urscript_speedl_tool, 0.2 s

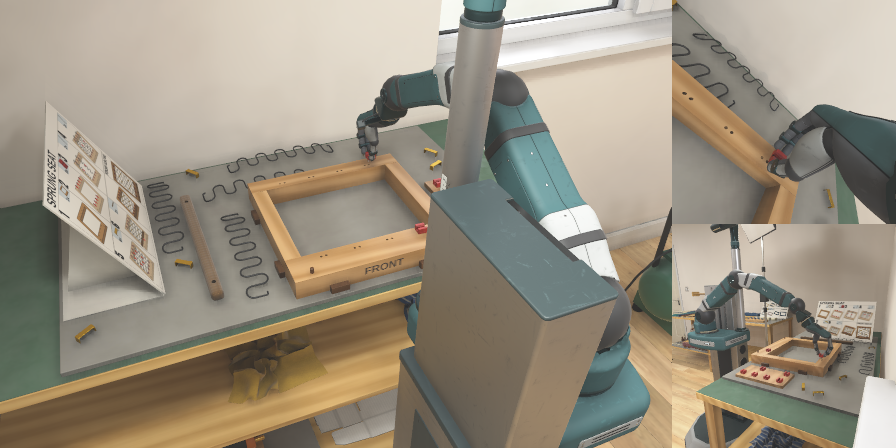R 73 735 1259, 0 100 2, -36 -2 93, 17, tips 15 29 125, 21 61 126, 4 62 126. Base. Camera 830, -1 61 79, 100 1 0

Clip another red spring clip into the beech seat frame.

speedl(in_tool([0.029, -0.002, 0.005, 0.00, -0.01, -0.05]), a=5)
rq_move(216)
set_thumb([0.000, 0.000, 0.000])
set_index([0.000, 0.000, 0.000])
set_middle([0.000, 0.000, 0.000])
set_base([0.000, 0.000, 0.00])
